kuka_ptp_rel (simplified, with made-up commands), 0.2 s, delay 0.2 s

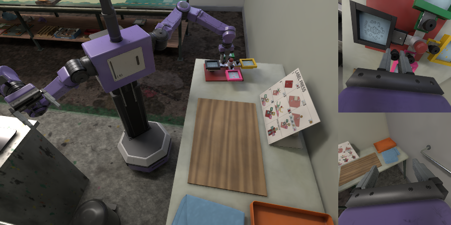R joints -14 61 -109 128 70 96 -32, 400 -413 495, 87 34 -36, 37 -93 3, 94. L joints 68 124 91 98 76 84 99, 213 678 138, 1 0 -100, 49 87 0, 23. Torso joints 801. Base. Camera 993 -256 986, -55 31 -77, 55 83 -5

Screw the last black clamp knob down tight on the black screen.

R: PTP_REL {A1 -0.01, A2 -0.03, A3 -0.01, A4 -0.04, A5 0.00, A6 0.00, A7 -0.06}
L: PTP_REL {A1 0.22, A2 -0.05, A3 -0.54, A4 -0.75, A5 0.20, A6 -0.17, A7 -0.10}
L: GRIP(0.0)
